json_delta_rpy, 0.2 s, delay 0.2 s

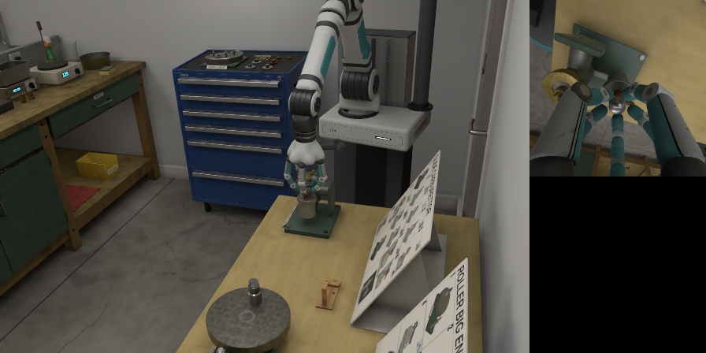R 545 42 143, 0 -1 -100, 93 -36 0, 30, tips 0 -23 147, 22 -7 146, 13 19 146, -14 19 146, -22 -7 147. Base. Camera 1642 635 831, -74 -49 -46, -53 85 -7

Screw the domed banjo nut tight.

{"arm": {"position": {"x": 0.3, "y": 0.4, "z": 0.1}, "rotation": {"roll": 0.0, "pitch": 0.0, "yaw": 22.5}}}
